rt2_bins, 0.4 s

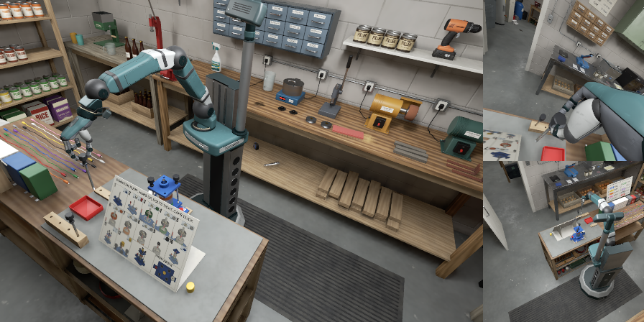R 700 118 410, 2 19 -98, 100 -10 0, 13, tips 15 27 124, 16 64 126, 7 45 63. Base. Camera 857 1003 1008, -60 -52 -61, -70 70 9

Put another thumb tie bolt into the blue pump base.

0 75 166 164 127 128 148 255 128 128 128 128 128 128 128 128 128 128 128 128
